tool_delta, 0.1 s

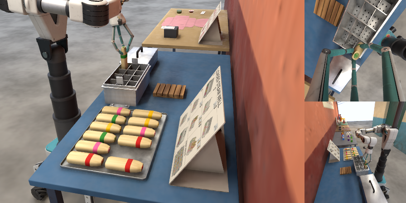R -155 496 1453, 18 98 -4, -96 18 22, 30, tips 0 -11 195, 26 8 198, -26 8 199. Base. Camera 689, -1 49 87, 100 1 0

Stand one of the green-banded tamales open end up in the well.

R500508543500500500485t500501500i481496495m518496495 B500500500
